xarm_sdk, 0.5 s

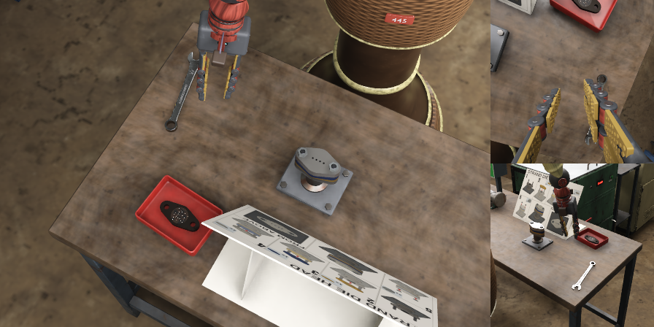R 447 -356 171, 19 -13 -97, 6 -99 14, 36. Camera 1139 -167 1356, -41 -8 -91, -15 99 -2
arm.set_servo_cartesian([447.4, -356.5, 170.8, 171.8, -10.6, 5.2])
arm.set_gripper_position(231)

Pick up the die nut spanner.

arm.set_servo_cartesian([398.6, -449.5, 133.0, 179.7, -0.6, -3.0])
